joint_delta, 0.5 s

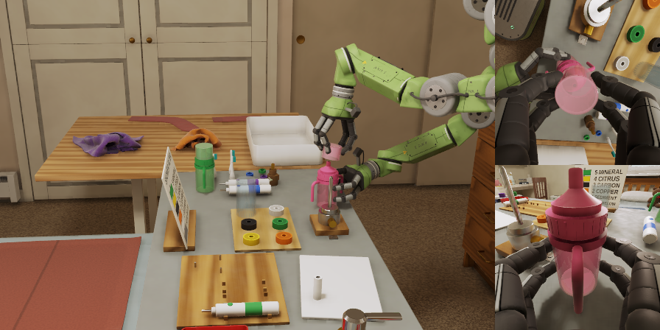R joints 11 -28 35 52 120 -65 -16, 472 -67 854, 71 69 -15, 70 -72 1, 53, tips 18 -34 146, 18 34 146, -18 34 146, -18 -34 146. L joints -39 -6 72 39 36 -129 -65, 468 -54 985, 13 13 -98, 83 52 18, 31, tips 19 22 145, 18 -25 145, -18 -25 145, -18 23 145. Torso joints 806. Base. Camera 407 1533 1517, 18 -92 -35, -98 -19 0

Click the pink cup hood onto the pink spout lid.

R501500500500498500501484t500527492i501461487m501461487r501539485 L486527435496455571479486t499467482i500550468m500549470r500453470 B500500500
